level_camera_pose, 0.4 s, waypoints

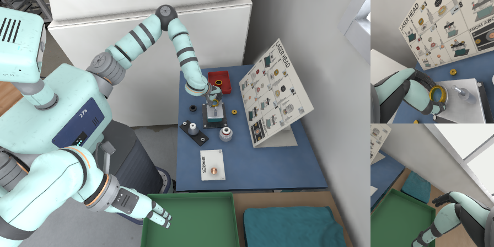R -134 450 83, 0 100 0, 91 0 -41, 81, tips 13 -10 103, 18 89 104, 3 90 105. L 64 693 599, 0 100 0, -74 0 -67, 37, tips 13 -12 105, 17 -63 106, 3 -61 105. Base. Camera 801, -9 82 57, 99 11 0
R466612271500600500591500459081t500500500i500500500m500500500 L516673400500600500426500433037t500500500i500500500m500500500 B500500500

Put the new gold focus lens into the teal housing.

L515665400500600500428500430062t500512500i500486500m500485500
